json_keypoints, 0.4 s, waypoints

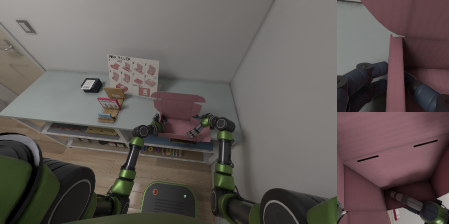R 536 -93 858, 3 75 -66, -98 14 11, 126, tips 0 -69 147, 12 95 135, -12 78 143. L 568 121 829, 81 -3 -59, -5 -100 -2, 8, tips 0 13 147, 12 -12 146, -12 -12 146. Base. Head 7 54. Camera 104 8 1585, 58 7 -81, 12 -99 0
{"right": {"points": [532.0, -183.2, 937.4, 607.4, -103.5, 849.7, 463.7, -83.0, 866.4], "thumb": [0.0, -69.3, 147.0], "index": [11.5, 95.2, 134.8], "middle": [-11.5, 78.2, 143.2]}, "left": {"points": [471.4, 124.2, 899.3, 567.6, 106.6, 828.3, 569.0, 134.4, 828.8], "thumb": [0.0, 12.9, 146.6], "index": [11.5, -12.4, 145.9], "middle": [-11.5, -11.7, 145.8]}, "base": [0.0, 0.0, 0.000], "head": [0.121, 0.948]}

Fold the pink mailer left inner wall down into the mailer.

{"right": {"points": [532.3, -183.7, 936.2, 607.1, -103.6, 849.0, 465.1, -84.2, 864.2], "thumb": [0.0, -58.8, 149.0], "index": [11.5, 80.4, 143.6], "middle": [-11.5, 79.0, 143.3]}, "left": {"points": [471.2, 124.0, 895.2, 570.7, 111.3, 828.7, 571.6, 131.2, 829.2], "thumb": [0.0, -1.3, 140.8], "index": [11.5, -0.4, 142.1], "middle": [-11.5, -1.6, 143.1]}, "base": [-0.1, 0.1, 0.000], "head": [0.118, 0.948]}
